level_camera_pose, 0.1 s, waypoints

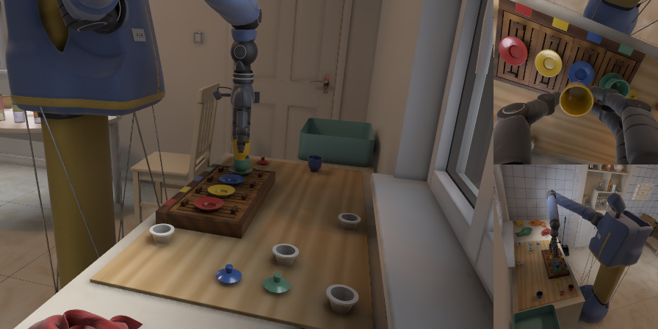R -5 288 1136, 1 100 1, -1 -1 100, 46, tips 0 -35 176, 15 34 178, -15 33 178. Base. Camera 475, 1 30 95, 100 -4 0
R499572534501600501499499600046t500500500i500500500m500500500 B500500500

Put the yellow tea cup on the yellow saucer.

R488578515500600500500500600032t500511497i500491498m500490498
